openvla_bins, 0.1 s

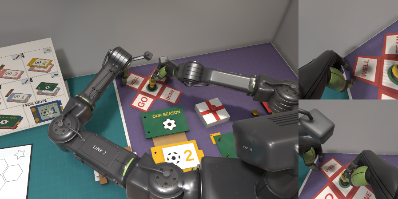R 19 -85 1102, -58 47 66, 2 -80 60, 0, tips 18 41 124, 17 50 125, 7 45 63, -10 43 56, -22 41 51. L -105 -85 1138, 2 65 76, 27 72 -63, 12, tips 15 -28 124, 15 -66 125, 7 -43 75, -10 -40 66, -21 -39 59. Base. Camera 885, 0 -61 -80

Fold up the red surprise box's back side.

128 128 128 128 128 128 0 128 128 128 128 128 128 128 128 128 128 128 128 128 128 128 128 129 130 128 128 127 31 128 128 128 128 128 128 128 128 128 128 128 128 128 128 128 128 128 128
